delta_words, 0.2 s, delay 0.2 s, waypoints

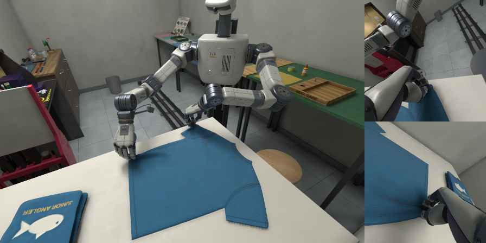R -232 533 516, 0 100 -3, -1 -3 -100, 0, tips 16 44 123, 21 58 126, 4 55 125, -13 51 122, -27 53 110. L 41 531 725, 0 100 -1, 81 0 -58, 0, tips 15 -54 118, 22 -54 124, 4 -53 124, -12 -50 122, -28 -52 109. Base. Camera 1362, -3 58 81, 100 5 0

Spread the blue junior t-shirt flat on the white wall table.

R left 15 down 1 away 30 ccw 2t499498501i500496498m500501500r500501500l499502500 L left 21 away 38 cw 2t505476483i498519490m501510495r500499500l500500500 B500500500
